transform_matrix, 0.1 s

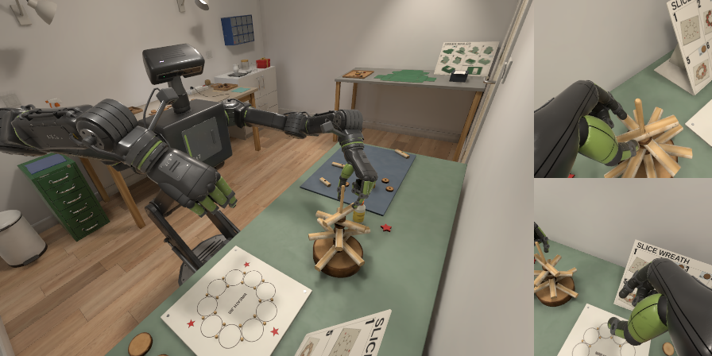R 521 -299 378, 1 43 -90, 100 0 1, 18, tips 15 23 124, 15 70 125, 6 43 75, -10 40 66, -21 39 60. L 666 6 222, -14 -40 -91, -94 34 0, 19, tips 15 -23 125, 16 -71 125, 6 -43 74, -10 -40 66, -21 -40 60. Base. Camera 841 -543 671, -53 64 -55, 80 59 -9
right matrix: -0.001 1.000 0.014 0.521 0.903 -0.005 0.429 -0.299 0.429 0.013 -0.903 0.378; gripper: 0.018; thumb: 0.015 0.023 0.124; index: 0.015 0.070 0.125; middle: 0.006 0.043 0.075; ring: -0.010 0.040 0.066; little: -0.021 0.039 0.060
left matrix: -0.306 -0.941 -0.143 0.666 -0.852 0.337 -0.400 0.006 0.425 0.000 -0.905 0.222; gripper: 0.019; thumb: 0.015 -0.023 0.125; index: 0.016 -0.071 0.125; middle: 0.006 -0.043 0.074; ring: -0.010 -0.040 0.066; little: -0.021 -0.040 0.060
base: 0.000 0.000 0.000

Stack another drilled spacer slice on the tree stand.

right matrix: -0.001 1.000 0.013 0.521 0.903 -0.005 0.429 -0.299 0.429 0.012 -0.903 0.378; thumb: 0.015 0.024 0.124
left matrix: -0.307 -0.941 -0.143 0.666 -0.852 0.339 -0.399 0.007 0.424 -0.001 -0.906 0.226; middle: 0.006 -0.044 0.074; ring: -0.010 -0.041 0.065
base: 0.000 0.000 0.001
